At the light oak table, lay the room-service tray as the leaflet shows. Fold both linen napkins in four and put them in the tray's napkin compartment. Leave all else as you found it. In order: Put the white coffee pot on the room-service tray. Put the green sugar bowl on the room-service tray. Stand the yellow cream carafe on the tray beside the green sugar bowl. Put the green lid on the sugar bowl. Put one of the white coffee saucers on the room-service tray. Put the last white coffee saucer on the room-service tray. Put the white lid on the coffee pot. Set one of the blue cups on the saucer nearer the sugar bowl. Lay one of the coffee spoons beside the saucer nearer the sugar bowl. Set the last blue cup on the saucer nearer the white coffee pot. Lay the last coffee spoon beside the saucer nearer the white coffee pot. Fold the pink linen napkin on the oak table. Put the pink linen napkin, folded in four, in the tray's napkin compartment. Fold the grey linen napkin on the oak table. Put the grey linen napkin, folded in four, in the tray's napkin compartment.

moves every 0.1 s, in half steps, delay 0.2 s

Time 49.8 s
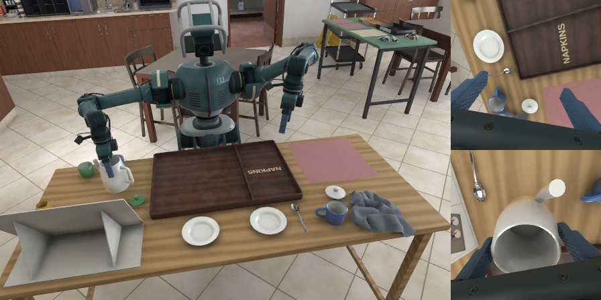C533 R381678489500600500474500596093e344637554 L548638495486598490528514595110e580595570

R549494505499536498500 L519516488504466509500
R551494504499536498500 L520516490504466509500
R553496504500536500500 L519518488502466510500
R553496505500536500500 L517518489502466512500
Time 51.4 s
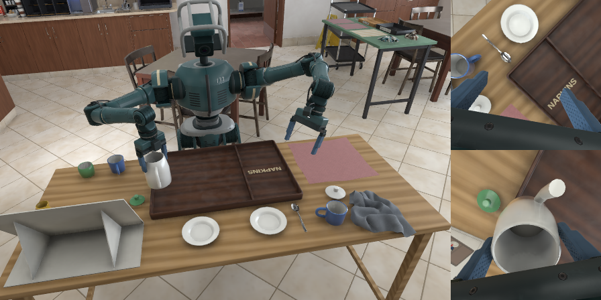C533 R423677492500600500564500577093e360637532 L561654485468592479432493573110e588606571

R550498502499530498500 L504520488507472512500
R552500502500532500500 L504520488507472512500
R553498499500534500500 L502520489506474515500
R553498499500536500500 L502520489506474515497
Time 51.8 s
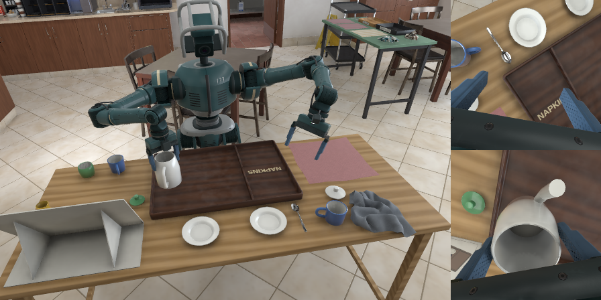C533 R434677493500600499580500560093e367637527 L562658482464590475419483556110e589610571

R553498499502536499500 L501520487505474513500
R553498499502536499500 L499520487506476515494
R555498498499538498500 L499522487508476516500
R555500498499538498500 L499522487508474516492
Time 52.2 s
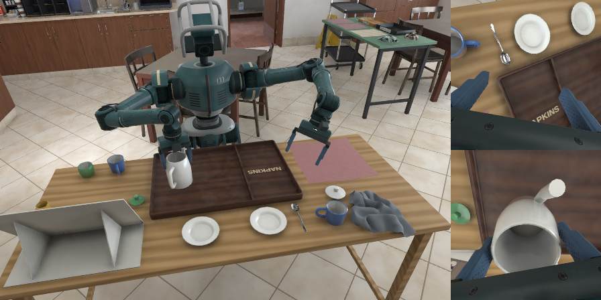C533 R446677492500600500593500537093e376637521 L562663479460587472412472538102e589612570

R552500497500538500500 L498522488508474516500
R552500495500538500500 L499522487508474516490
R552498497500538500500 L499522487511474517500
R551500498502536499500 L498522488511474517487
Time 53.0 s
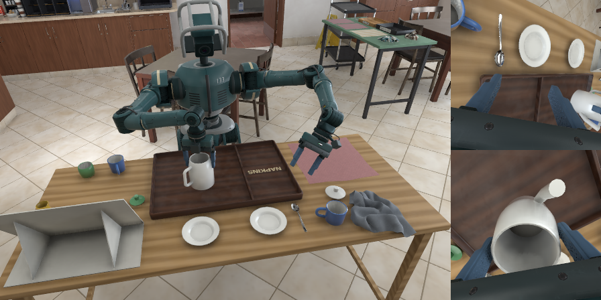C533 R468678491500600500598500482093e396636513 L562673474450580467416446497067e590618567

R540500498500528500500 L495524487512472519500
R538502498500526500500 L493524488512474521484
R535502497500526500500 L493520488512476519500
R533502496500524500500 L496518489509478518493e497508493
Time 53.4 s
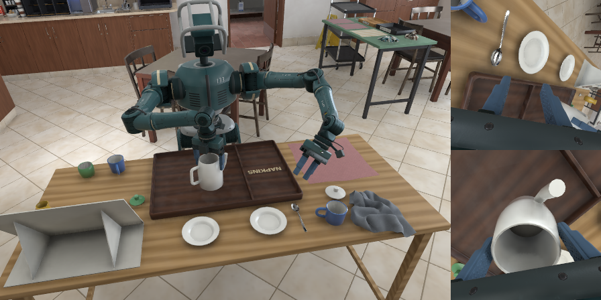C533 R477679490499600500591500459093e405636512 L561678471446575463428436475041e589622565

R528502496499520498500 L495516491508484514500
R525502497499518498500 L498510494505488509500
R521504499500518500500 L499506498
R517508500501516502500 L500502500501498502500
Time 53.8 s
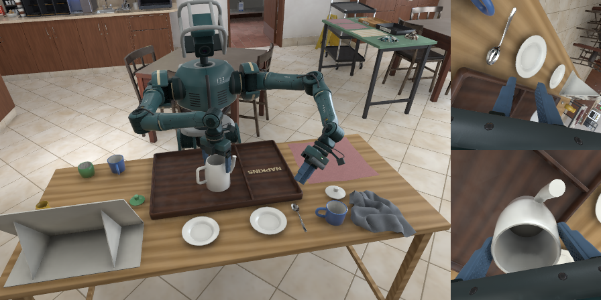C533 R484680489500600500583500444093e412636511 L560682468442571460440430461030e589624563

R515516501500514500500
R513524499500512500500
R512526498500510500500
R510526498500510500500
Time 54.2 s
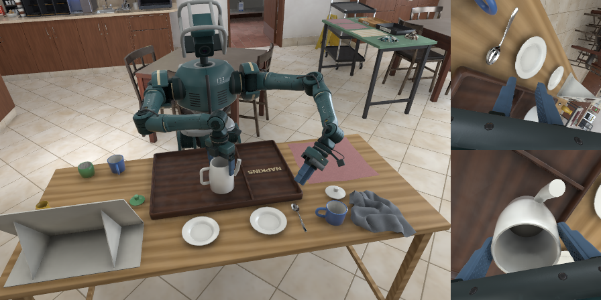C533 R488683489500600500576500435093e416637511 L560682468442571460442429459030e589625563

R506520500500508500500
R503512501500506500500
hold
R500500500
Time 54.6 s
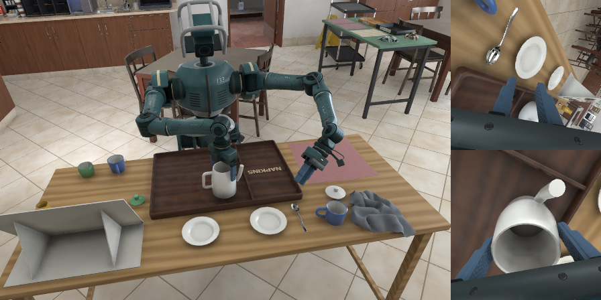C533 R489689489500600500571500430093e418640512 L560682468442571460442429459030e589625563

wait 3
R501498502
R500502500
R500504500
R500504500
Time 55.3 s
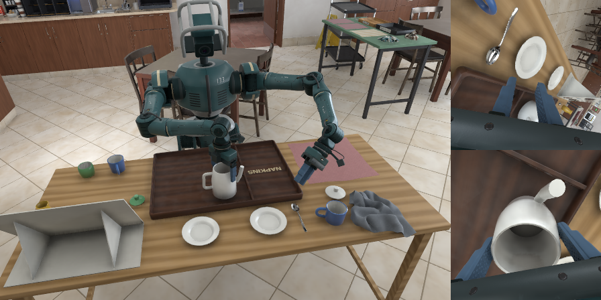C533 R490689489500600500571500429093e418641512 L560682468442571460442429459030e589625563

R500502500
R500502500
R500502500
R500504500
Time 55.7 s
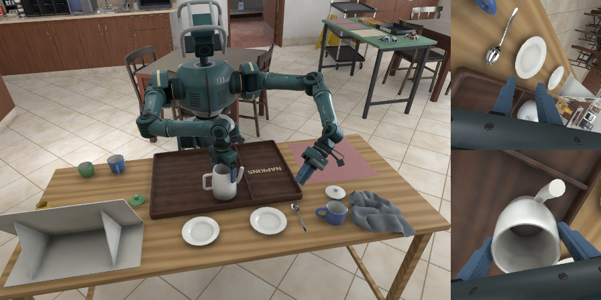C533 R490691489500600500571500429093e418641512 L560682468442571460442429459030e589625563

R500504500
R501504502
R500498500
hold
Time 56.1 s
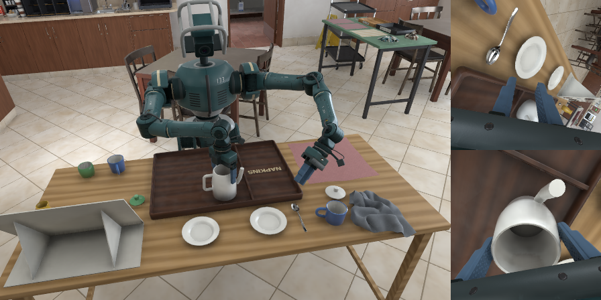C533 R490692489499600500571500429093e418642512 L560682468442571460442429459030e589625563

hold
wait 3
R499500503500500500517
hold
hold
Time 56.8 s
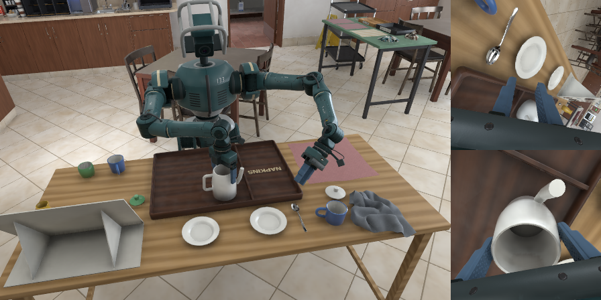C533 R490692489499600500571500429093e418642512 L560682468442571460442429459030e589625563

hold
hold
hold
R500486500
R500470500
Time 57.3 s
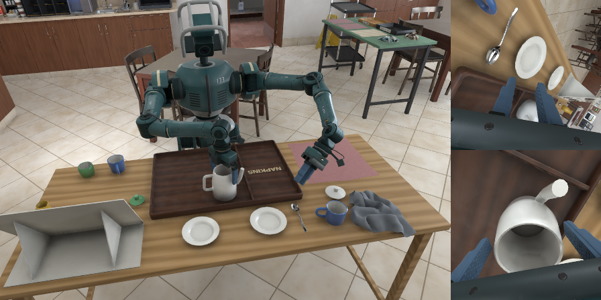C533 R489692489499600500571500429110e418642512 L560682468442571460442429459030e589625563

R500456500
R500448500
R500448500
R501454502
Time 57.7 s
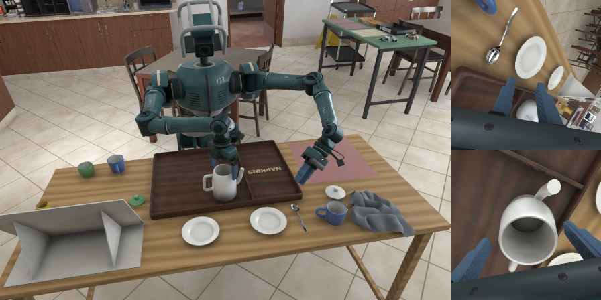C533 R489685489500600500571500429110e418639511 L560682468442571460442429459030e589625563

R498468501
R494480502
R480488503
R466492506500502500500
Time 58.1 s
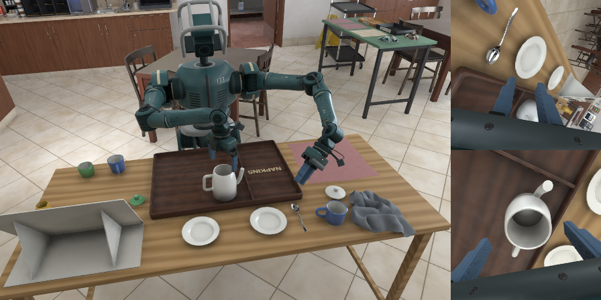C533 R489676489499600500571500429110e419634512 L560682468442571460442429459030e589625563

R450494510500504500500
R438494513500504500497
R427492515500504500500e424482508
R419494518500506500495e415478513
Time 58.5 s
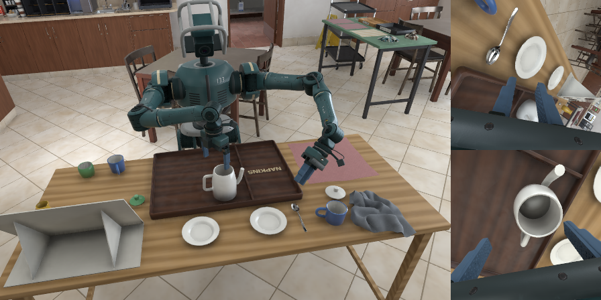C533 R481674491500600500569500428110e412633511 L560682468442571460442429459030e589625563

R409494520500506500500
R403496520500506500500
R399498521500508500500
R397496522501508502497
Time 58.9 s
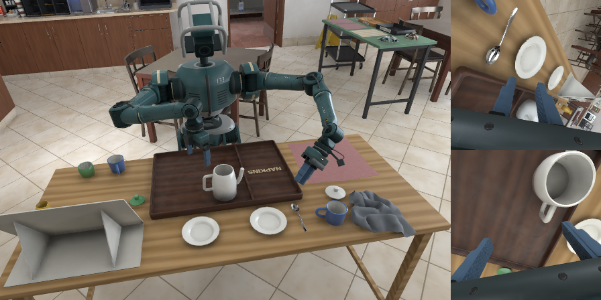C533 R462673495500600499567499425105e393631514 L560682468442571460442429459030e589625563

R395496523503506501500
R395498523503506501500
R397500522500508500500
R402500522500508500500
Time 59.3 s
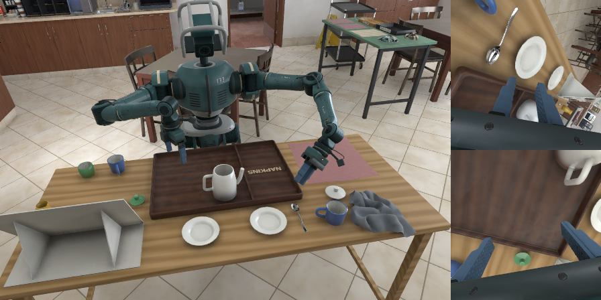C533 R440672500500600500562500422102e373632523 L560682468442571460442429459030e589625563

R410498521501508502500
R415498519501506502497
R415502519501506502500
R415504519500508500496
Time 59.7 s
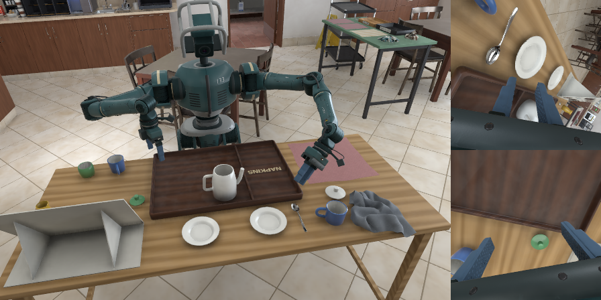C533 R419672504500600500558500418102e356634537 L560682468442571460442429459030e589625563

R415502519500508500500
R413502520501508502500
R412506523501508502500
R412506523500508500500
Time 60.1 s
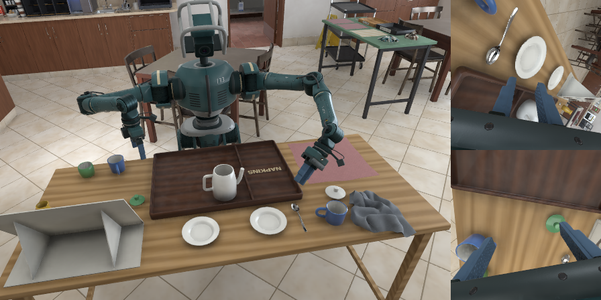C533 R401672509500600500553500415098e344635553 L560682468442571460442429459030e589625563

R412506523500510500500
R412508521501510502497
R412510521501508502500
R414510522498508501497
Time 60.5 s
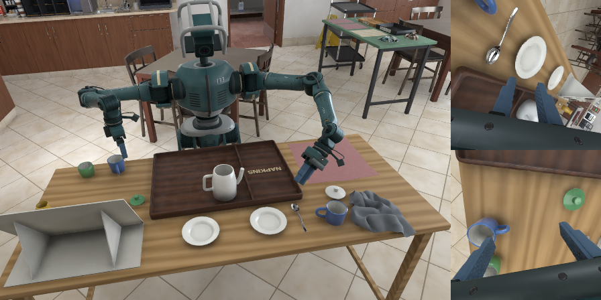C533 R382674514501600500547500412098e338636570 L560682468442571460442429459030e589625563

R417510523498510501500e492502565
R419512522501510502500e497504555
R422512519501510502500e499504548
R426514519500508500500
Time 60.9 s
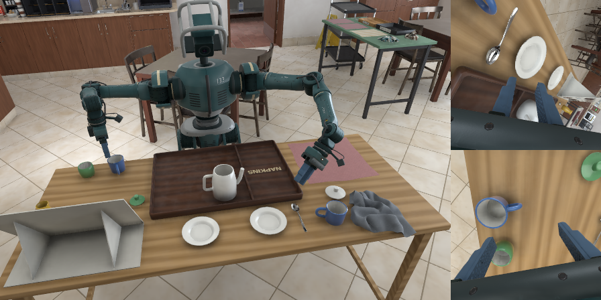C533 R363676519500600500541499409094e335635586 L560682468442571460442429459030e589625563

R431516520500508500500
R434516517500508500500
R439516514501508502500
R446518514501508502500
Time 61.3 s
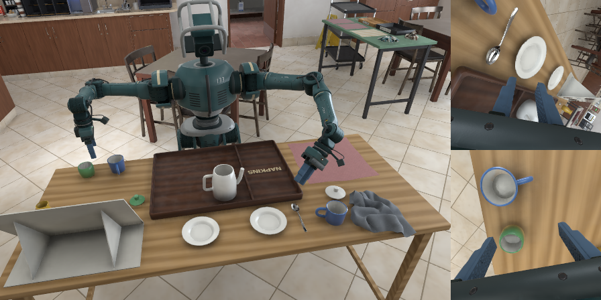C533 R347679523500600500535500406094e336636596 L560682468442571460442429459030e589625563

R452526514500508500500
R457532512500508500500
R465538509498506501500e501506515
R471540507498504501500
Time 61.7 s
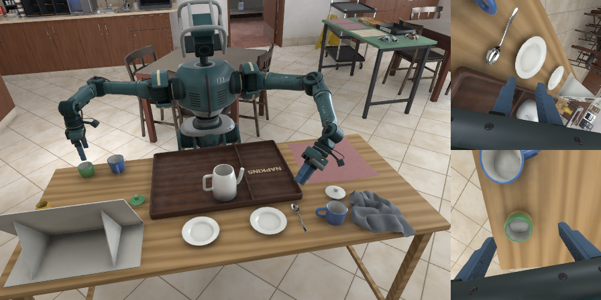C533 R336684526500600500530500404094e336635601 L560682468442571460442429459030e589625563

R479534506500504500500
R486526503
R494514500
hold
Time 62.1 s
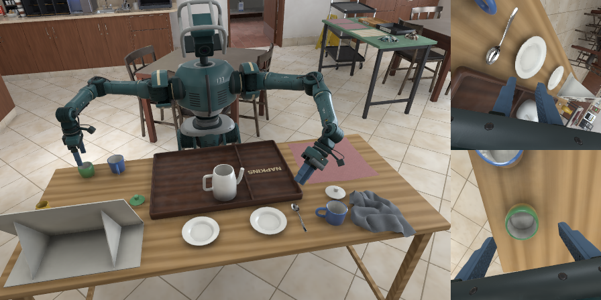C533 R330692528500600500526500404094e337635603 L560682468442571460442429459030e589625563

hold
hold
R501510504
R503522507500502500500
R501534508
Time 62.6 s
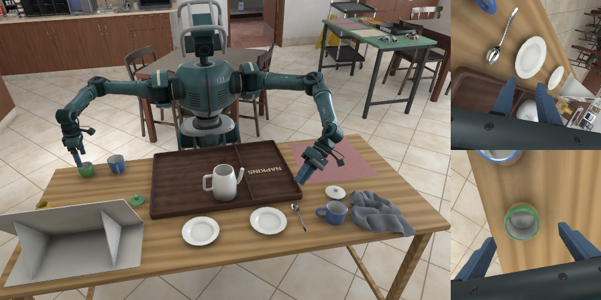C533 R330693528500600500526500404094e337635603 L560682468442571460442429459030e589625563

R503540507
R501542504
R500542500
R500540500e498506494
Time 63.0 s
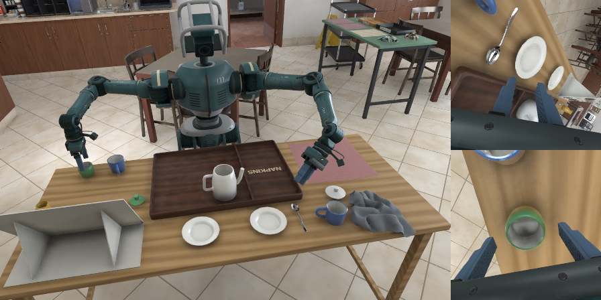C533 R330701529500600500526500403094e337635604 L560682468442571460442429459030e589625563

R500538500e499508496
R499528498
R500518500
hold
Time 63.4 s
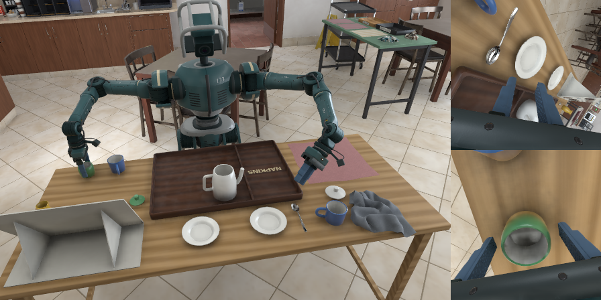C533 R330709530500600500526500403094e337636602 L560682468442571460442429459030e589625563

R500502500
R500500500500500500494
hold
R500500500500500500494
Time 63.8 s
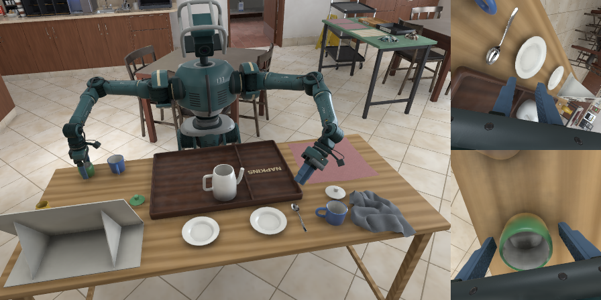C533 R330711529500600500526500403094e336636602 L560682468442571460442429459030e589625563

hold
R500500500500500500494
hold
R500500500500500500494
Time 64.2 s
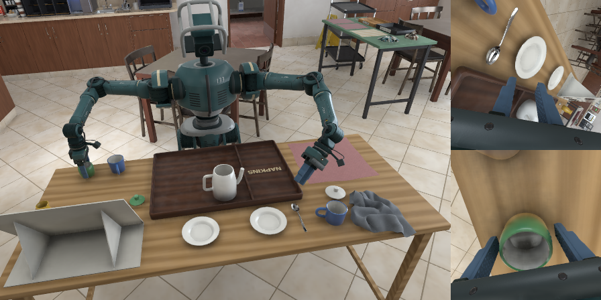C533 R330711529500600500526500403079e336636602 L560682468442571460442429459030e589625563

hold
R500500500500500500494
hold
R500500500500500500494
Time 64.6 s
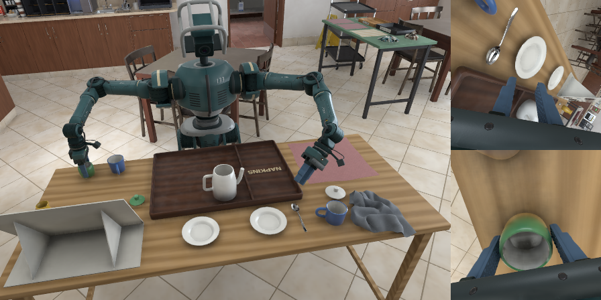C533 R330711529500600500526500403068e336636602 L560682468442571460442429459030e589625563

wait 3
R500484500
R500468500
R501456497
R505450496
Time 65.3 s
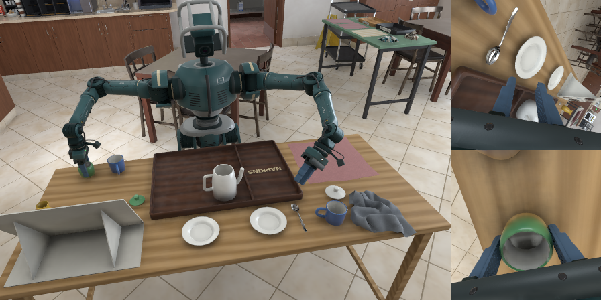C533 R330710529500600500526500403067e336636602 L560682468442571460442429459030e589625563

R508452493
R511458489
R523464483500498500500
R536470478e496508484
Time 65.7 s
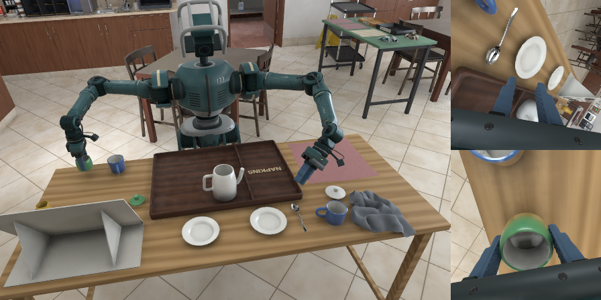C533 R331700529500600500526500403067e337635603 L560682468442571460442429459030e589625563

R553474469500496500500
R565474463500494500500
R577476456500492500500
R583480454500492500500
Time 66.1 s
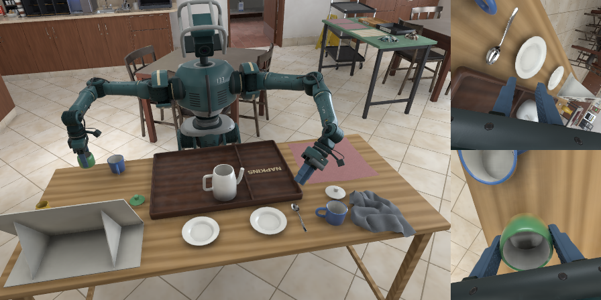C533 R338693524500600500527500404067e336636599 L560682468442571460442429459030e589625563

R589484451500492500500
R590486451500492500500
R589488453500492500500
R587490454499490498500
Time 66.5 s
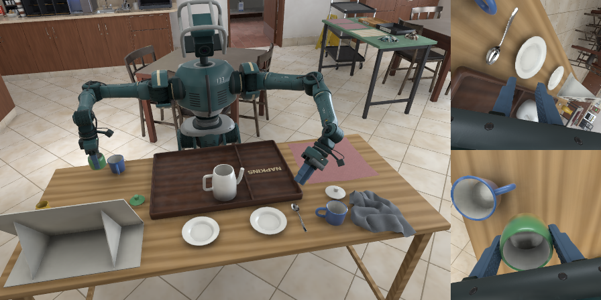C533 R356689513499600500533500406067e335636586 L560682468442571460442429459030e589625563

R582496458499492498500
R579498461500492500500
R582502463500492500500
R588504460499492498500e530500422
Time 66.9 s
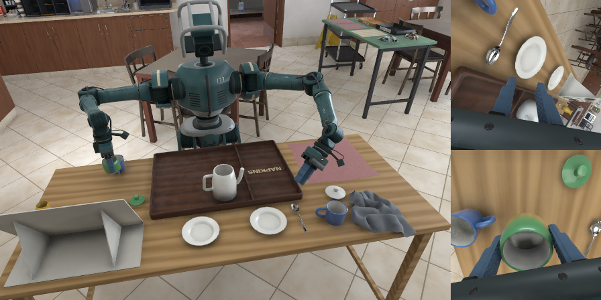C533 R375687504500600500539500408067e338636569 L560682468442571460442429459030e589625563

R591506459499492498500e536498420
R593506458500490500500e543500417
R592510461500490500500e549502421
R590510462500490500500
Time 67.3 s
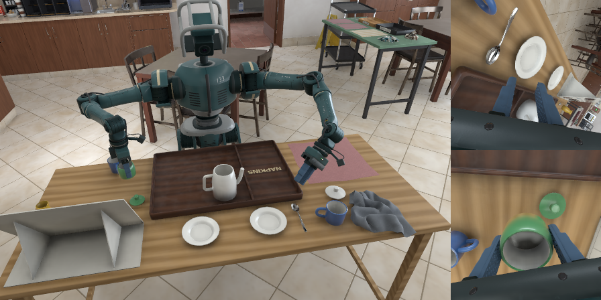C533 R394688495500600500544500410067e345637552 L560682468442571460442429459030e589624563

R586512463499492498500
R582516467499492498500
R570516471499492498500
R561516475498492501500
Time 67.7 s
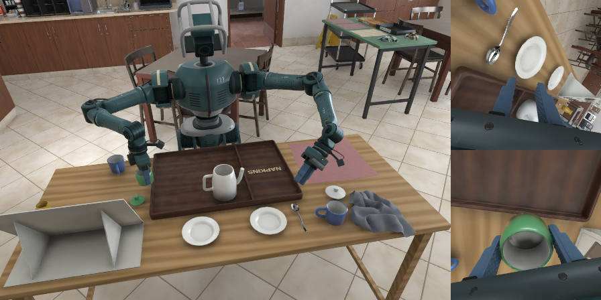C533 R413690487499600500551500414067e356638536 L560682468442571460442429459030e589625563

R547518482498494501500
R536522488500496500500
R524528491
R519534493500498500500
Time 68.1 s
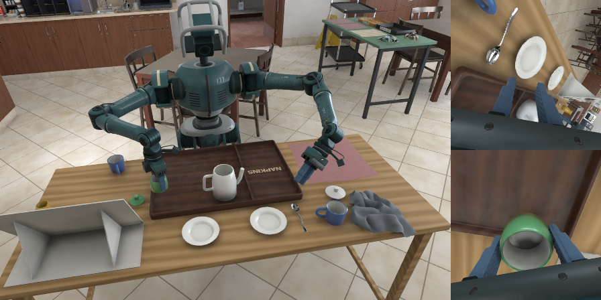C533 R427694481499600500555500417067e367639527 L560682468442571460442429459030e589625563

R513538495
R509538496499498498500
R504530499
R503522501
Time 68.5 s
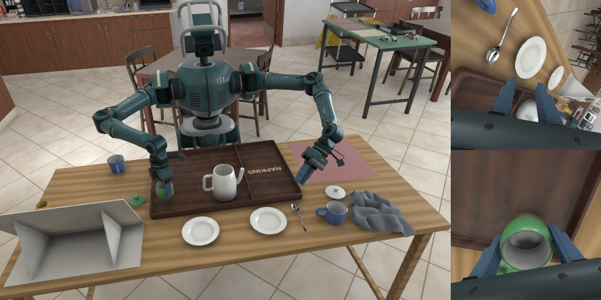C533 R431702480499600500557500418067e371643524 L560682468442571460442429459030e589625563

R500512500
hold
hold
hold
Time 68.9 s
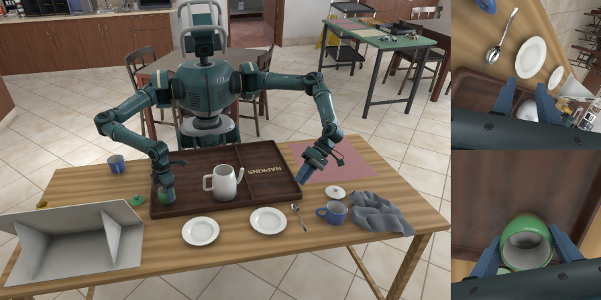C533 R432707479500600500557500418067e371645524 L560682468442571460442429459030e589625563

hold
R500502500
hold
R500504500
R500504500
R500504500
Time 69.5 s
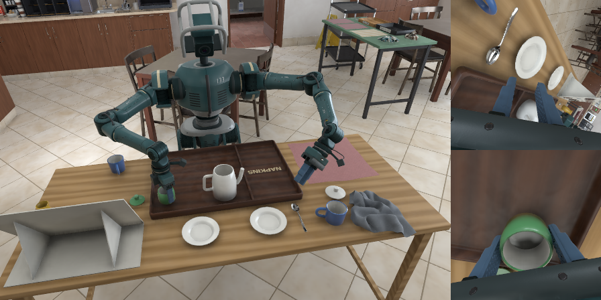C533 R432707479500600500557500418067e371645524 L560682468442571460442429459030e589625563

R500504500
R501504502
R501504502
R500504500
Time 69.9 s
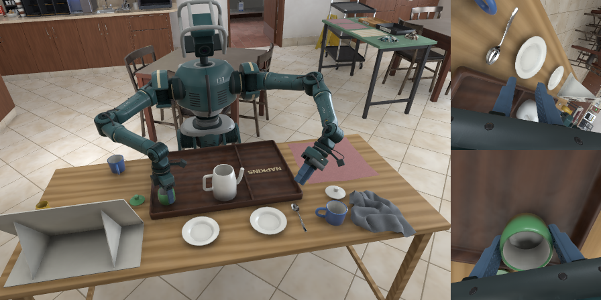C533 R432708479500600500557500418067e371646524 L560682468442571460442429459030e589625563

R500504500
R500500500
hold
hold
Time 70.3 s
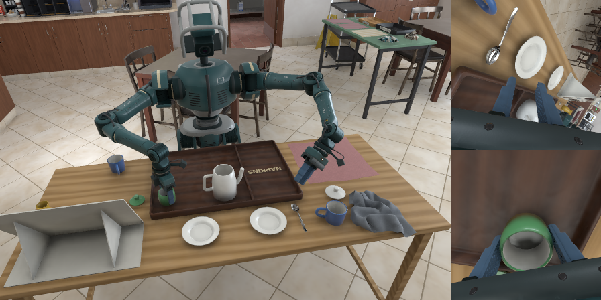C533 R432709480500600500557500418067e371646524 L560682468442571460442429459030e589625563

hold
hold
hold
R500500500500500500519
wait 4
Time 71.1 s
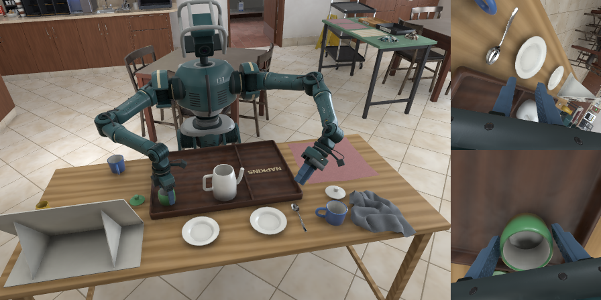C533 R432709480500600499557500418080e371646524 L560682468442571460442429459030e589625563

hold
R500488500
R500472500
R500460500
R500454500
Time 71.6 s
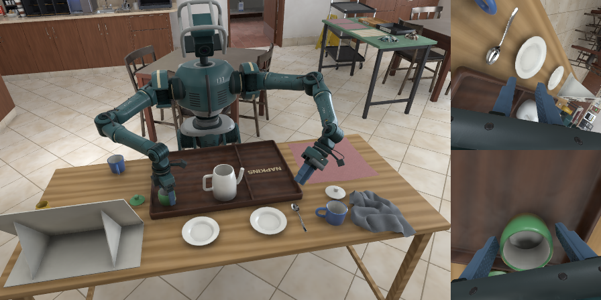C533 R432708480500600500557500418086e371646524 L560682468442571460442429459030e589625563

R500452500
R498456501
R490462502501498502500
R478466504499498503500
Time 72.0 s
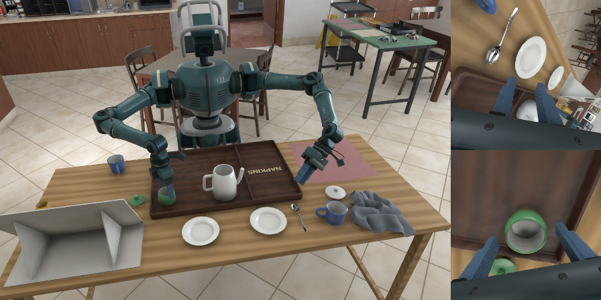C533 R432699480500600499557500418086e371642524 L560682468442571460442429459030e589625563

R459470505496496501500
R441472507497494503500
R424474508495492504500
R411474508493492505500
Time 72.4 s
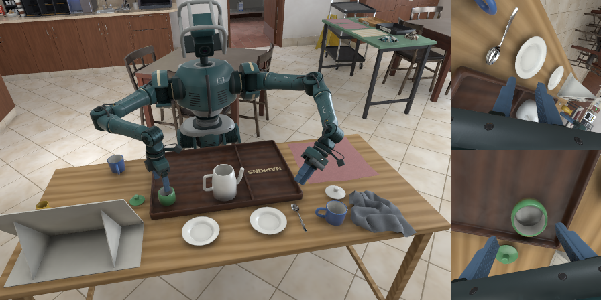C533 R427691480499600498559499419086e367639526 L560682468442571460442429459030e589625563

R400476508492490507500
R396478507492490507500
R396482507494490507500
R397486505492490507500
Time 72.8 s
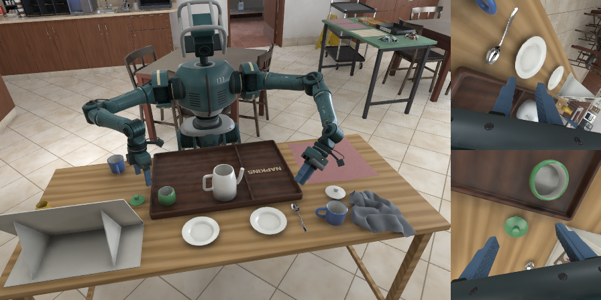C533 R408685482496600493564498423086e356637537 L560682468442571460442429459030e589625563

R402490501492492507500
R407494497494492507500
R416498493494492507500
R424500490494494507500
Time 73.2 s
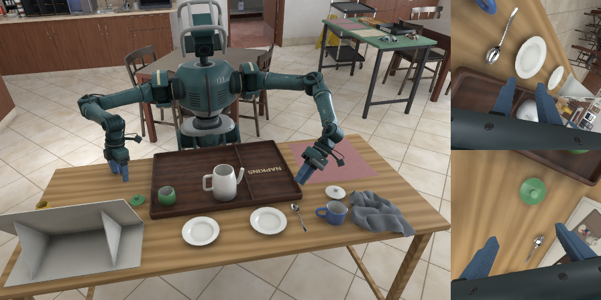C533 R386682483492599488569497428086e346636550 L560682468442571460442429459030e589625563

R425500488493494509500
R426500485492494507497
R427500483494494507500
R429500482494494507500
